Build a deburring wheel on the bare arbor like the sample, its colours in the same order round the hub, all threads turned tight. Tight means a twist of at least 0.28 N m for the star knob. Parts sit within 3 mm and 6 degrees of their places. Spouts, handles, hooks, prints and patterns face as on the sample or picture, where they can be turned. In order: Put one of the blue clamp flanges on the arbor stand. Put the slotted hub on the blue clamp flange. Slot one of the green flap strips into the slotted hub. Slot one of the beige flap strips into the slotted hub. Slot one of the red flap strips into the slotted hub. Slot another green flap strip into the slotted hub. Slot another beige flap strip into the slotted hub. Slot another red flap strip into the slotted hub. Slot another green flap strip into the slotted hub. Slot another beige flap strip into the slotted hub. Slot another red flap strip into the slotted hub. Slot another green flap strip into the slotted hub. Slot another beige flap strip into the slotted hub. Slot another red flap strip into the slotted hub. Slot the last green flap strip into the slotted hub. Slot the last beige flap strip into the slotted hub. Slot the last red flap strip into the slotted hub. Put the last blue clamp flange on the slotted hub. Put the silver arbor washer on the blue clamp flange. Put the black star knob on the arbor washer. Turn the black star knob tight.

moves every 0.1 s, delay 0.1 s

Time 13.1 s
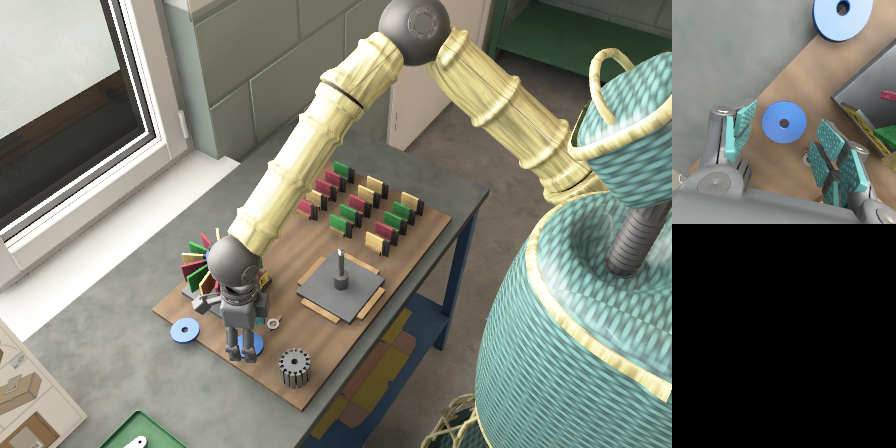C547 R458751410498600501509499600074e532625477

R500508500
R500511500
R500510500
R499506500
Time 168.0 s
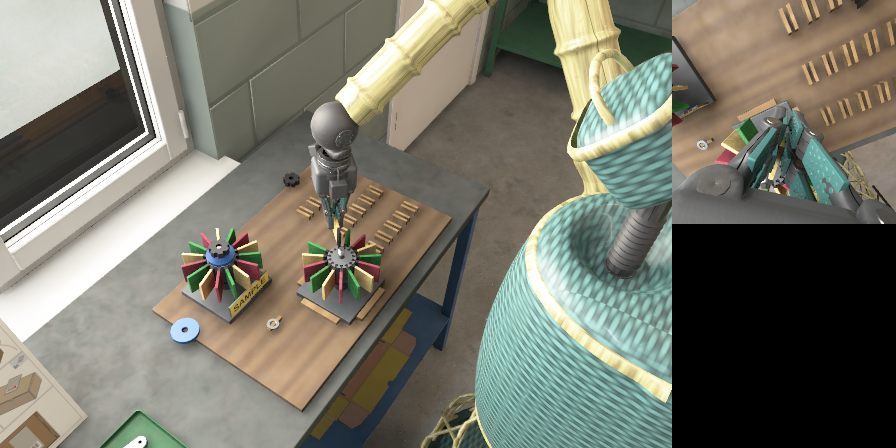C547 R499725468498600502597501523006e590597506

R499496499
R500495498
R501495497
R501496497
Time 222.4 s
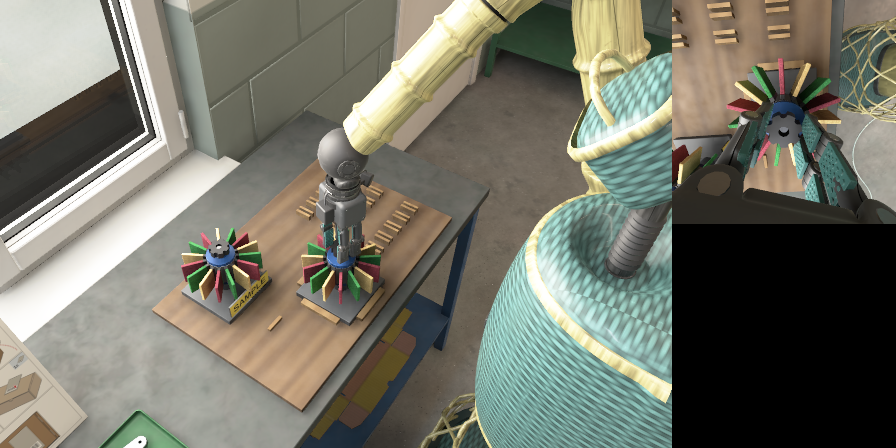C547 R503723447499600501557501418037e587580462

hold
hold
R500500500
R500500500500499500500
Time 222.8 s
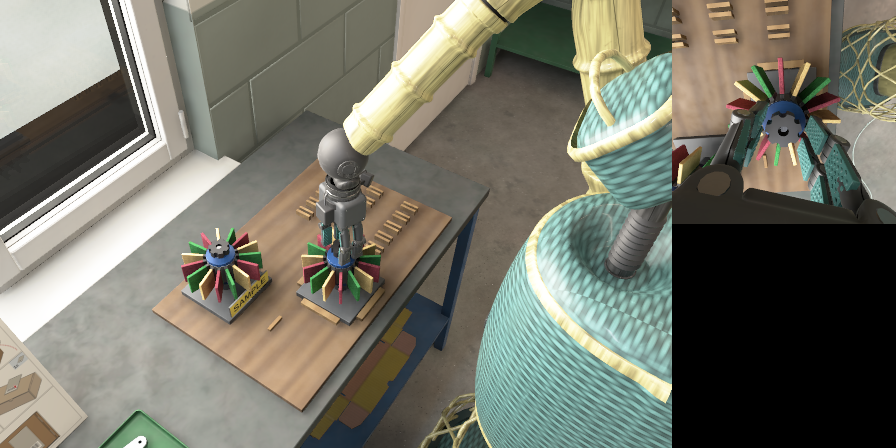C547 R503723447499600501557501418049e587580462

R500500500500488500500
R499500499500474500500e500506527
R499500500500459500500
R500500500500448500500e500517551
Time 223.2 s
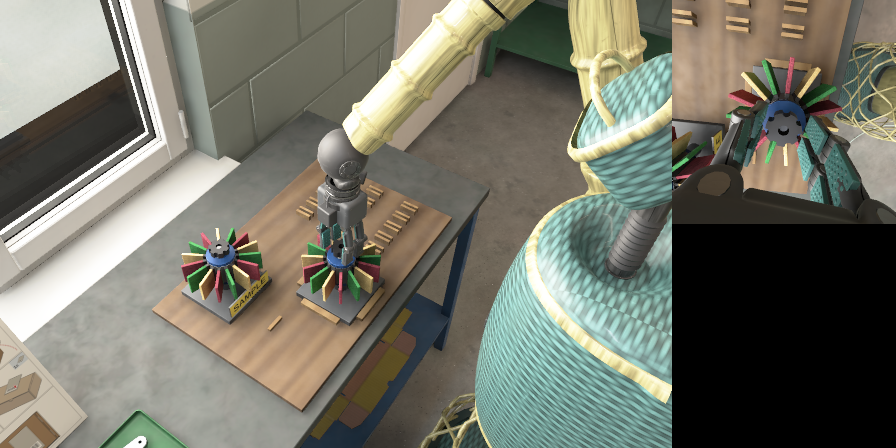C547 R503723447499600501577501436049e587581467

R500500499500442500500e499522557
R500500500500442500500e498525556
R500500500500441500500e497528554
R500501500500441500500e496531551
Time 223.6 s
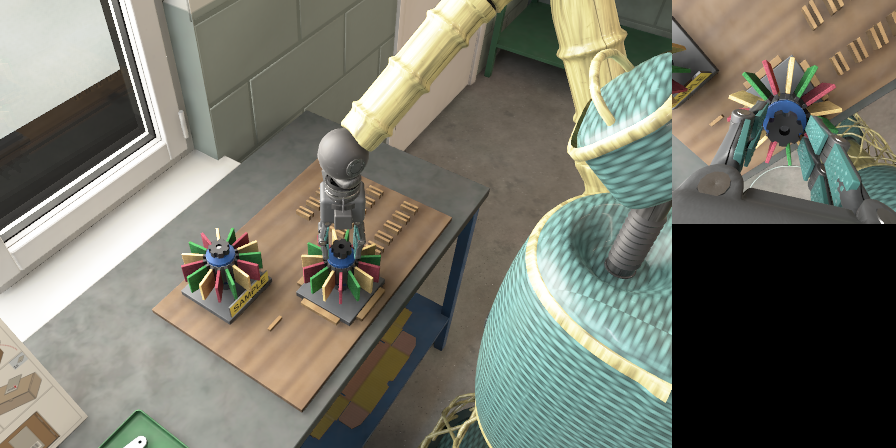C547 R503723447499600501599501515049e586590490

R500501500501441500500e495532547
R500500500501441500500
R500500500500441499500e494533539
R500500500500441499500e493535537
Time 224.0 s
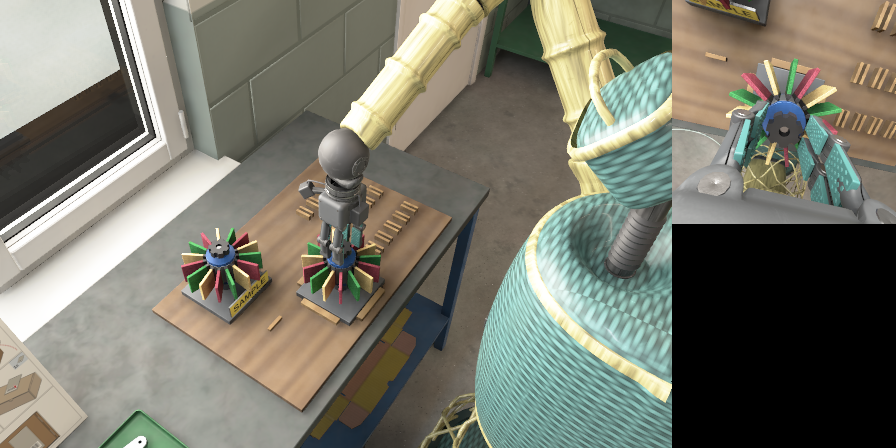C547 R503723447499600501551499586049e584603510

R500501500500442500500e493534533
R500500499500443500500
R500500499501444500500e494530524
R500500500501444500500
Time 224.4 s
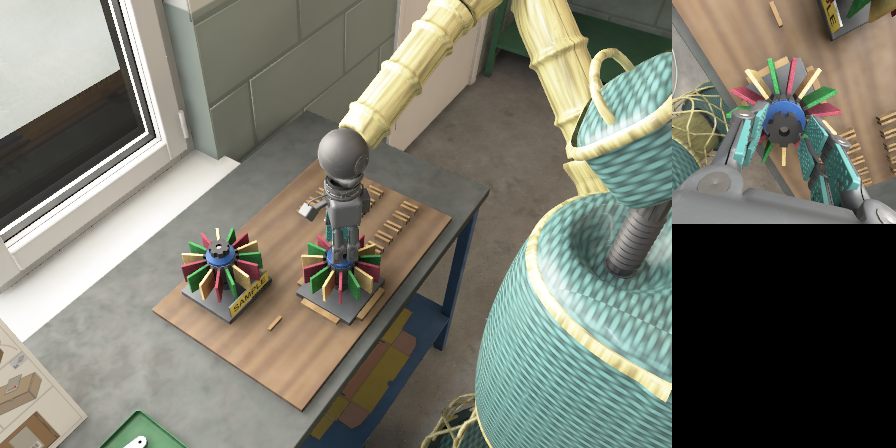C547 R503723447499600501468499595049e582617524

R500501500500444499500e493529520
R500500499500445499500e493528519
R500501499500446500500
R500501500500446500500e495525514
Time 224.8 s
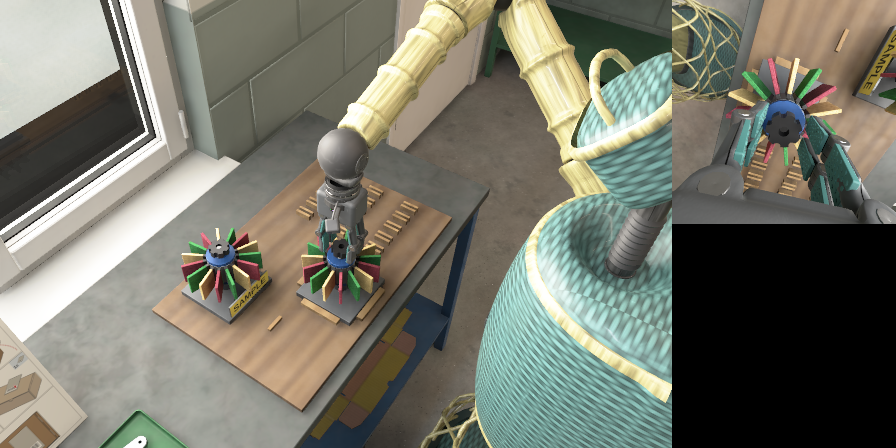C547 R503723446499600501409499541049e579629533

R500500500501446500500e494526514
R500500500500446499500
R500500499500446499500e494522510
R500500499500446500500e495523510
